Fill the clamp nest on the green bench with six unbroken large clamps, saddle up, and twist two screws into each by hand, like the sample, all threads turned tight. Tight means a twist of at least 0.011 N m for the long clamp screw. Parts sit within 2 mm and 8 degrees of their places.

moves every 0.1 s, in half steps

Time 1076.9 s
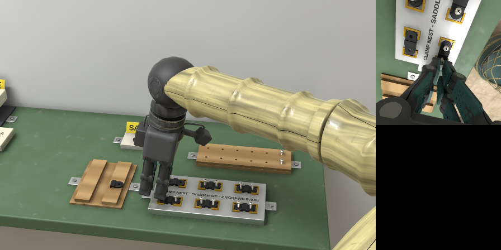C532 R483669465483598504473500404007e567596370

R505500514500598500500e497466492
R508500511502596499500e494464495
R510500510500596500500e490462497
R510500507500592500500e487464499
R509500506499578498500e487470502
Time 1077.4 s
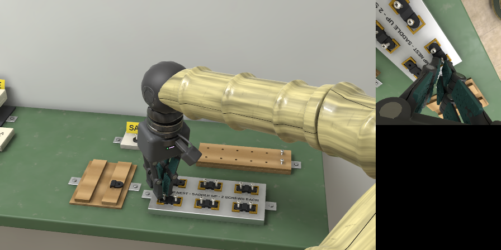C532 R486669468493598516409500458007e566586369

R506500501499546498505
R496500498500482500500
R489500495500428500500e513530498
R490500493500408500500e516540498
R490500490498404501500e513540501
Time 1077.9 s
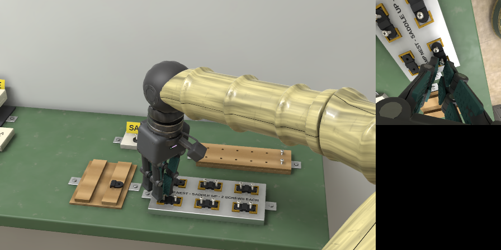C532 R485669467488599512432500427012e566589369

R489498488501404502500e510536503
R491500487501402502500e505536506
R495500486500404500500e500534510
R498500484500402500500e495528514
R501500484500400500500e495522511
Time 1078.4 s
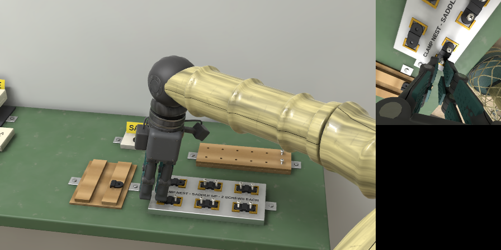C532 R483669463483599498515500401012e567598370

R504500485500398500500e492522513
R505500486500396500500e489520515
R507500490498406501500e487516517
R509498491500424500500e489508513
R503498498500472500495e495504506
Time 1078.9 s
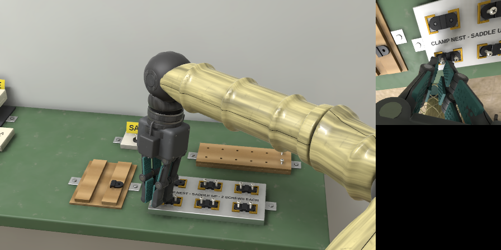C532 R485669460490599486582500442012e565602374

R495500504499542498500
R490502510499590498500e509486489
R492502513500604500500e513484483
R493502515500604500500e511482485
R496502515500602500500e508480487
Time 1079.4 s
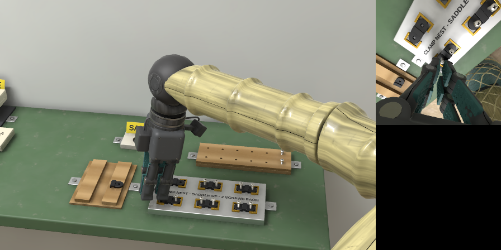C532 R483669464483598497514499401007e567599371

R499500516502602499500e505476489
R502500513502600499500e502470489
R505500514500598500500e499466491
R507500512500596500500e495464494
R508500511500596500500e490464497
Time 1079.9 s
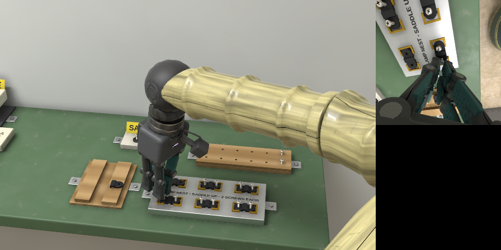C532 R485669467488599512430500428007e567591369

R511500509500594500500e487462499
R511500505500580500500e489466498
R507500502500556500505e490474500
R499500498500496500500e502502499
R492500496500438500500e512528499
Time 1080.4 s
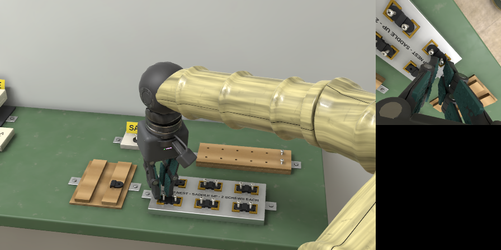C532 R486669468493598516410500457012e565584369

R490500493500410500500e516538498
R487500489500404500500e513538501
R487498489500402500500e508536504
R491500487500404500500e505536506
R495500486500404500500e503534508
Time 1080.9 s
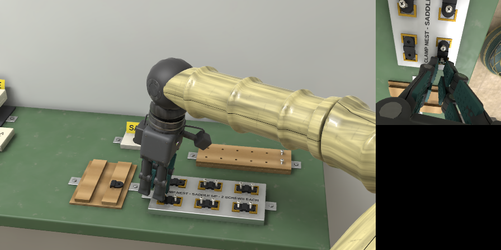C532 R483669465483599504475500403012e567594369

R497500485498402501500e498532511
R499500486498400501500e495524511
R504500485500398500500e492522513
R507498485500396500500e491520514
R508500487500402500500e489518515
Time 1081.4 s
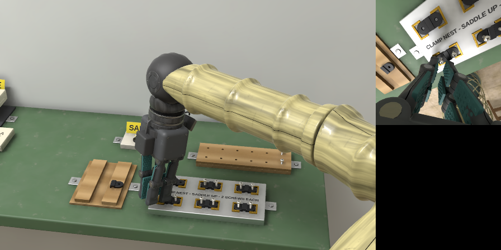C532 R484669461487598489564500423012e566601373

R507500492500420500500e489510513
R506500495500444500500
R503500498500472500500
hold
hold
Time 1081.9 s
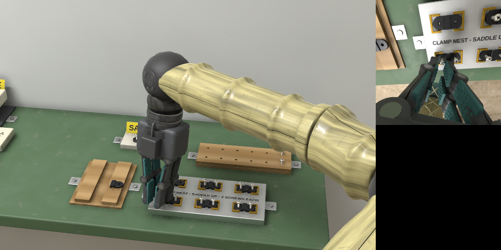C532 R486669460491599485586500449012e565602374

R495500504500544500495e505496494
R489500508500588500500e511490487
R489498513500604500500e511488487
R492498513500600500500e511482485
R495500514500602500500e509480486
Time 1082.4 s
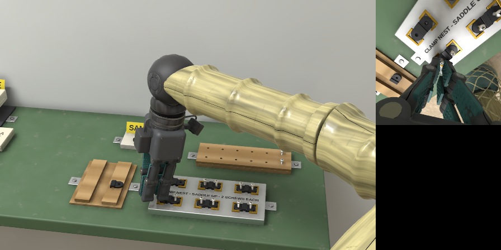C532 R483669463483598496525500403007e567599372

R498500514500600500500e506478488
R501500514500600500500e505470486
R503500515500598500500e500468490
R507498512500598500500e495466494
R508500511499596498500e492464496
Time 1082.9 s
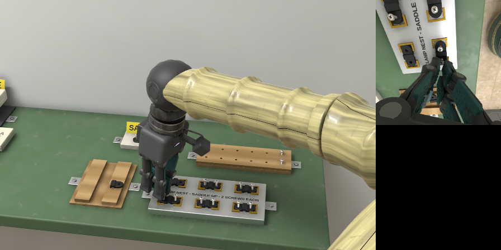C532 R484670467486598510438500421007e567592369

R510500510499596498500e489462498
R510498507502588499500e487464499
R508498504502574499500e488472501
R506500501500536500505e494488502
R496500498500470500500
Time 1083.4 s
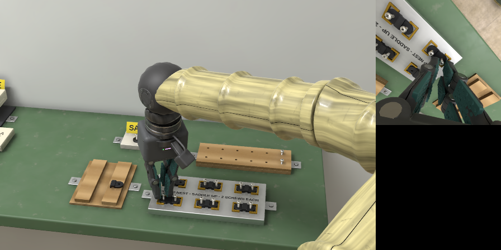C532 R486670468494598516406500465012e564584369

R491500494500422500500e513530498
R489500491500406500500e514540499
R487500489498404501500e511538502
R489498488500404500500e506534505
R493500488500404500500e505536506
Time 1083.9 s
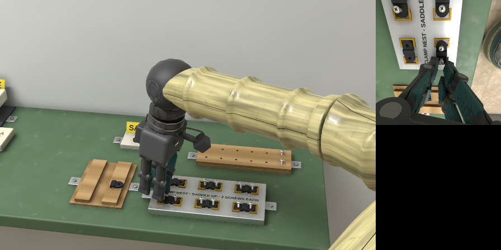C532 R484669466484599506465500406012e567593369

R497502485500402500500e501534509
R498500487498402501500e497530512
R499498486498400501500e494522512
R504500485500398500500e491520514
R507500485500396500500e491522514
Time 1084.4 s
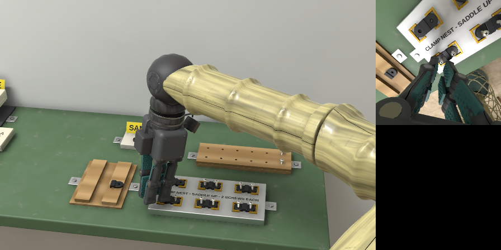C532 R484669462486599491554500416012e566600372

R509500489500408500500e491512511
R507500492500430500495e493504508
R502498499500486500500e498498501
R492500506500554500500e505496494
R491500511500594500500e509488489
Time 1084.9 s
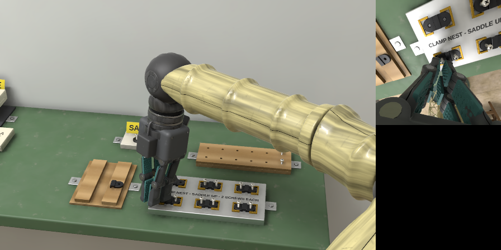C532 R484670461487598489563500423007e565602373

R492500513500602500497e511482485
R493500515500602500500e509480486
R496500515500600500500e506478488
R499500516500600500500e503474490
R502500513500598500500e502468489
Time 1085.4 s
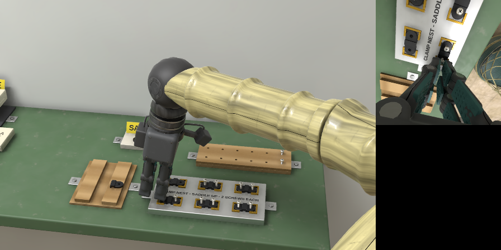C532 R483670465483598504475500403007e567596370

R505500514500598500500e499468491
R508500511500596500500e494466495
R510500510499598498500e490462497
R510500507499594498500e487462499
R509500506500578500500e487470502
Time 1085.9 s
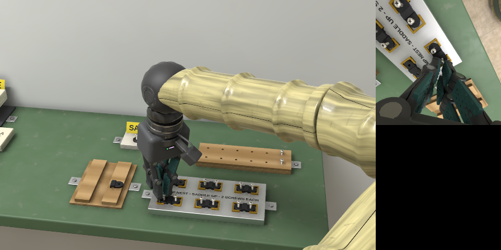C532 R486670468492599515410500457007e565586369

R506500501502550499506e490476500
R499500498500490500500
R491500494500434500500e512528499
R490500493500408500500e517544500
R490500490500406500500e514544502
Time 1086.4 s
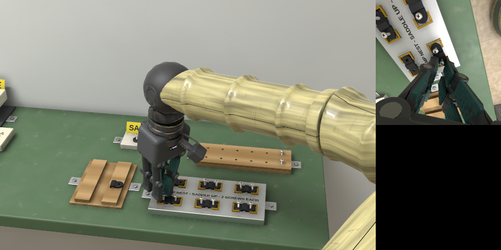C532 R485670467488598512431500428013e566589369

R489498488500404500500e508536504
R491500487498404501500e501532509
R495500486500402500500e500532510
R497500485500402500500e497530512
R501500484500400500500e495524511
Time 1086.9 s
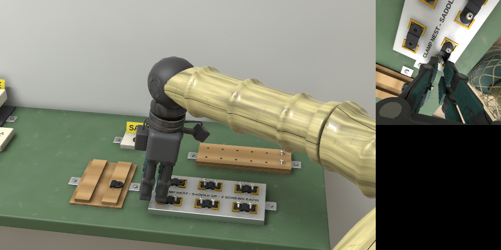C532 R483670463483599498513500401013e567598370

R502500486498400501500e492522513
R505500489498416501500e491520514
R504500492500438500500e493512510
R504500495500464500500
hold
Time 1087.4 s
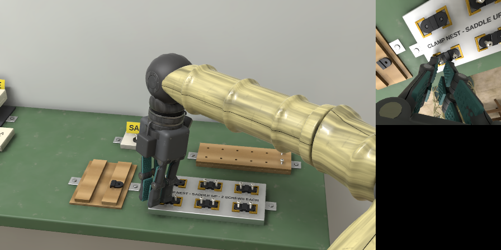C532 R485670461487598488566500425013e566601373

hold
R502498499500484500500
R502498496500468500487
R500500497500476500500
R500500500
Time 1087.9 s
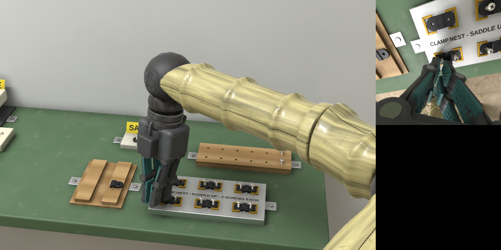C532 R485670461489598486576500435006e565601374

hold
R498500501500506500500
R495500504502534499500e505504496
R493500508502564499500
R494500509500578500500
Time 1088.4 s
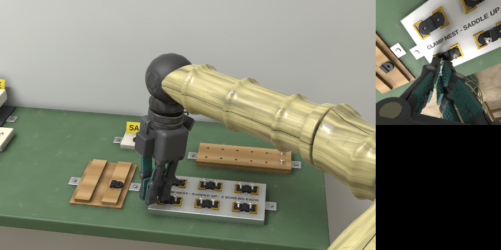C532 R484669462486599491552500415006e566601373

R494500509500580500500e507488490
R495500511500580500500e509490489
R498502514500582500500e508482487
R499502513500582500500e505478489
R501502512500578500500e501476492
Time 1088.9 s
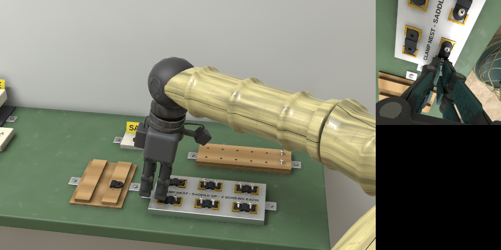C532 R483670465483599503481500402006e567596370

R503502510500572500500e500476493
R503502508500562500500e498482497
R504502505500548500500e498484497
R501502502500536500500
R500500500500520500500
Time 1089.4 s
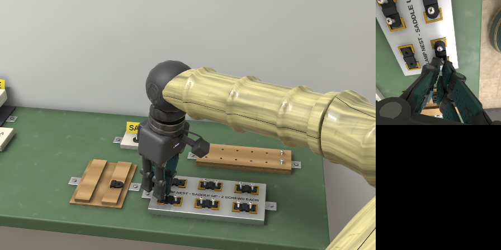C532 R484670467486598511439500421007e567591369

hold
hold
R500502500499500498510
R500502500499500498506
hold
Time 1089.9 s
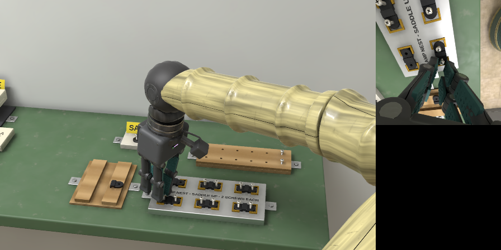C532 R484670467487599511438500421013e566590369

hold
R500496500
R500484500
R505472504500496500500e505496494
R525472511500486500500e510508493
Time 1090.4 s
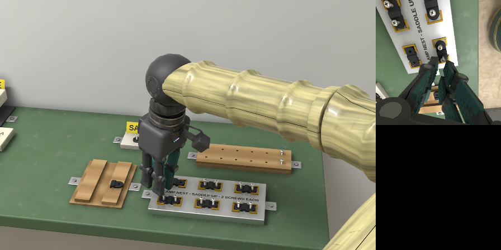C532 R485666468487599510440500420013e567589368

R551480522500478500500
R574490533500468500500
R589494541500462500500
R600500546500458500500e512536499
R606502547500456500500e506538505
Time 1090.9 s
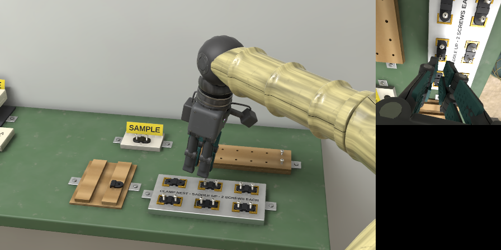C532 R508664478484599505469500405013e570595367

R609502547500454500500e500530507
R607498548500452500500e492526513
R605498545502454499500e486526522
R598502543502458499500e482524526
R586504536502462499500
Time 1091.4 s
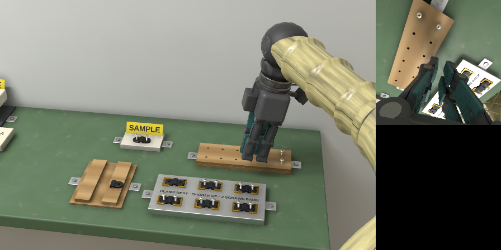C532 R536664489482598498510500400013e568603371

R570504531502468499500
R543514521500478497500
R523520511500486497500
R508514504
R503504500502498499500
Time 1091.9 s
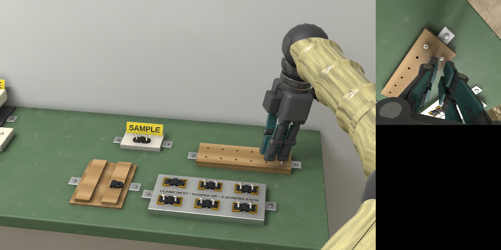C532 R545668493483598495525500403013e564606376

hold
hold
R498508501
R498514501500498500500
R497516500
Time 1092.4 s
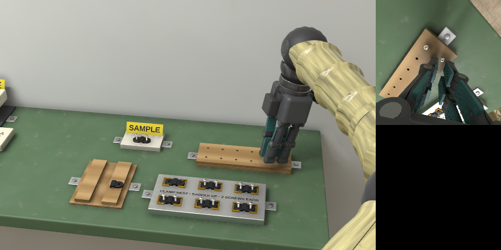C532 R544670493483598495526500403013e564607376

R499514498
hold
R500502500
R498500501500500500494
hold
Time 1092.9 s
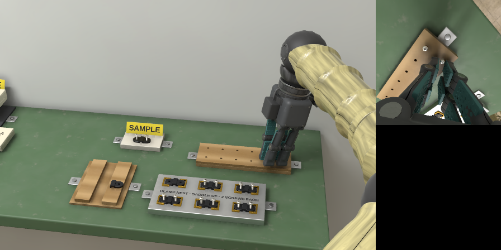C532 R544671493483598495526500403007e564607376

hold
hold
hold
R500498500500500500497
hold
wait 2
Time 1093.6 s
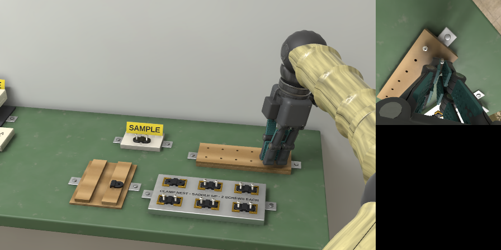C532 R544671493483598495526500403006e564607376

R499484498
R495468496500496500500e502492496
R475460489502484499500
R450466479499472498500
R422478471499462498500
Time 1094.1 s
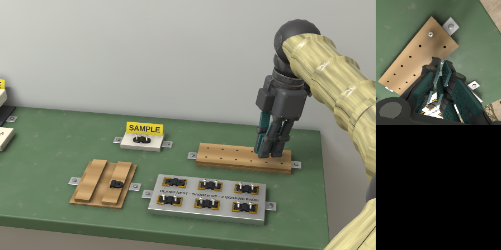C532 R539664491484599494537500407006e564604375

R402490460500454500500e504490495
R391498456498448501500e500498497
R390500454498444501500e494496505
R388500455498442501500e487494512
R395498458498444501500e485496513
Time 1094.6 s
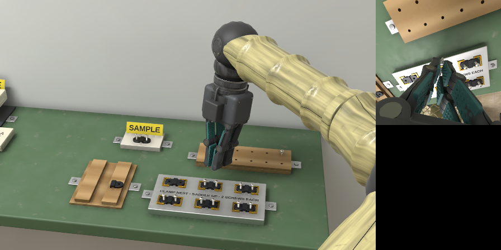C532 R512663479489599487575500434006e563602375

R410498464498450501500e483496515
R427502471498458501500e483498515
R451510481498470501500e488506511
R469516488498480501500
R486516495
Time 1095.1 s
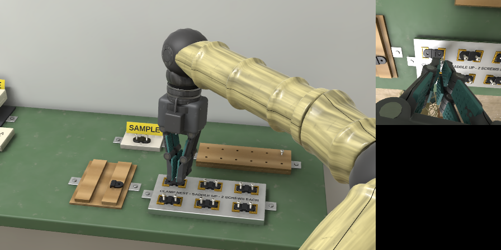C532 R495665473494599484593499464006e560602379

R496510498
hold
R500502500
hold
hold
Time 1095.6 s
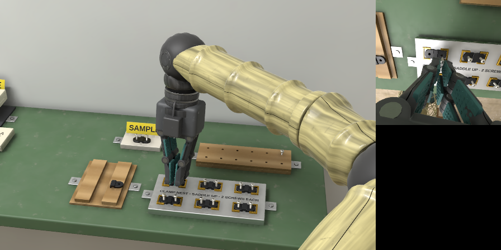C532 R494666473494598483593499464006e560602379

R500498500501498504500
R500498503500498507500
R500500503
R500504503
hold
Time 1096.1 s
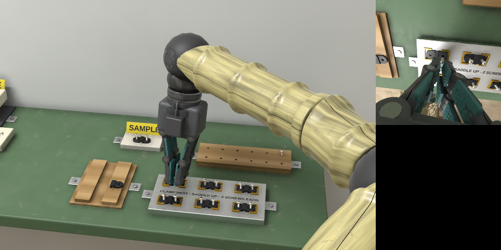C532 R494667473491598483594503465006e560603379

R500502500
R500502500
R499504498
hold
R500500500
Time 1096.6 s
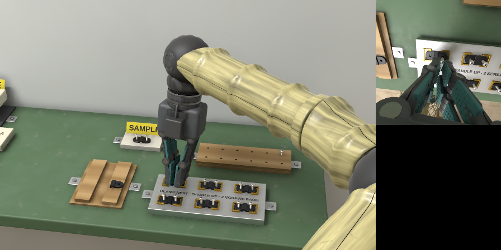C532 R494668473491598483594503465006e560604379

hold
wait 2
R500502500
R500504500
R498506501
R498506501
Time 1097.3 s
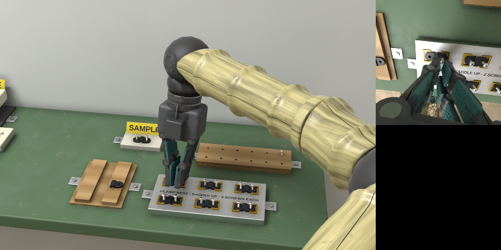C532 R494668473491598483594503465006e560604379

hold
hold
R502500499501500502500
hold
hold
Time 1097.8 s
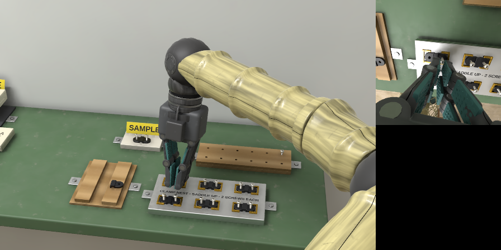C532 R494669473490598484594504465006e560604378

hold
R499502498
hold
hold
hold
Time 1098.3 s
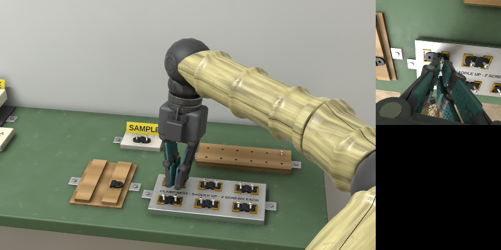C532 R494669473490598484594503465006e561604378

R492502503499542496500e500498500
R486502508497584492500e500490497
R485502511496602495500e504488495
R488502514499604498500e511488487
R491502514500604500500e512486486
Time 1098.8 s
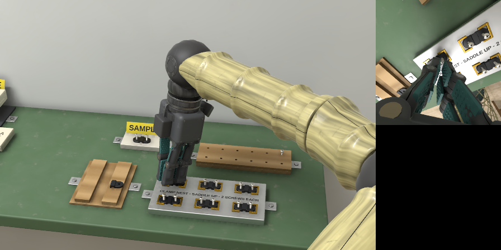C532 R491669475484598493542500409006e562602377

R495502514500602500500e511484487
R498502514500600500500e511480485
R501502514500600500500e506476488
R503502515500598500500e501472492
R505502514500598500500e500468490
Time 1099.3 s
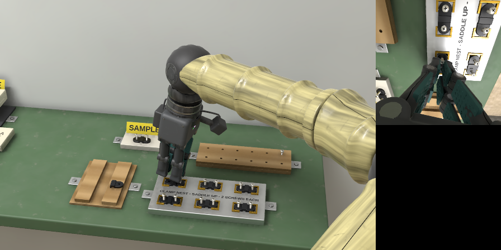C532 R491669479485599508453500412006e563596374

R508502511500598500500e497466492
R510502510500596500500e490462497
R510502507500590500500e487462499
R510502503500574500500e488472501
R506502501500536500506
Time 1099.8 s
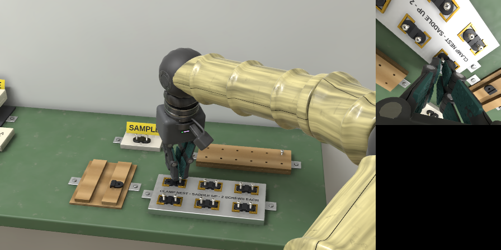C532 R494669482494598517405500469006e561586373

R495502496500474500500
R488502494500424500500e513532501
R487498492500406500500e514542502
R490498490500404500500e511540502
R491498487500404500500e505536506
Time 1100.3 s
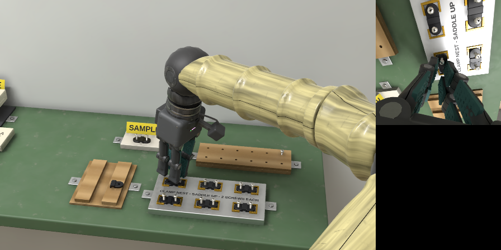C532 R492669479485598509447500415013e563593373

R492500486500400500500e501536509
R495500486500400500500e497532512
R498500487498400501500e492526513
R501498484500400500500e491520514
R504500485500398500500e489516513
